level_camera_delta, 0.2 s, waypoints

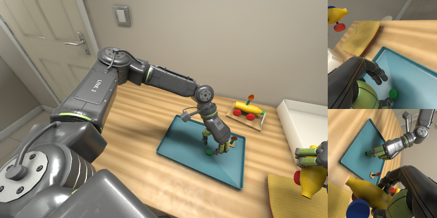R 382 345 146, 28 90 32, -80 4 59, 34, tips 15 21 124, 24 71 125, 6 70 125, -10 42 56, -22 41 51. L 186 486 289, 0 100 1, -67 -1 74, 34, tips 15 -22 124, 23 -71 126, 6 -72 125, -10 -41 66, -21 -39 60. Base. Camera 1348, 0 69 72, 100 0 0

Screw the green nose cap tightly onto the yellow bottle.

R506502527500524525485t503529491i499486497m500486496r500500500l501500500 L500500500500500500501t500500500i500500500m500500500r500500499l500500500 B500500500
